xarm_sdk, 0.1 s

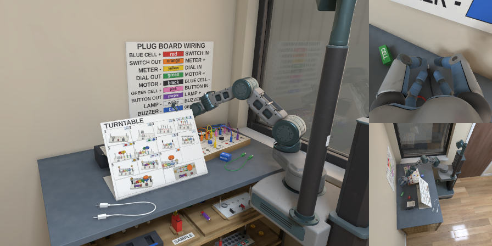R 825 202 58, 68 37 -63, -6 -83 -55, 31, tips 0 -25 158, 25 0 157, 0 25 158, -25 0 157. Base. Camera -468 866 610, 81 -49 -33, -51 -86 2
arm.set_servo_cartesian([825.4, 201.6, 58.4, -139.2, -33.1, -29.3])
arm.set_gripper_position(163)
arm.move_thumb(0.0, -24.8, 157.5)
arm.move_index(25.0, 0.0, 157.5)
arm.move_middle(0.0, 25.0, 157.7)
arm.move_ring(-24.5, 0.0, 157.3)
base.move(0.0, 0.0, 0.0)

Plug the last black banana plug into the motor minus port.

arm.set_servo_cartesian([825.0, 201.4, 56.6, -139.4, -33.3, -29.5])
arm.set_gripper_position(165)
arm.move_thumb(0.0, -25.1, 157.7)
arm.move_index(25.2, 0.0, 157.6)
arm.move_middle(0.0, 25.1, 157.7)
arm.move_ring(-25.0, 0.0, 157.1)
base.move(-0.1, 0.0, 0.0)
